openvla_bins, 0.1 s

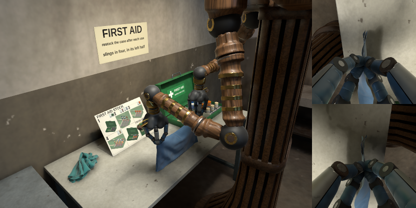R 271 74 1409, 0 94 35, 5 35 -94, 0, tips 0 -8 180, 10 1 181, 2 11 179, -11 0 180. L 8 200 1151, 10 89 44, -99 11 0, 1, tips 0 10 180, 11 0 181, 3 -11 179, -10 1 179. Base. Camera 1678, -5 -92 -40

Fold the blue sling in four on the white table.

128 132 131 128 128 128 0 128 128 128 128 128 128 128 128 128 128 128 128 127 132 130 127 128 127 0 128 128 128 128 128 128 128 128 128 128 128 128 128 128 128
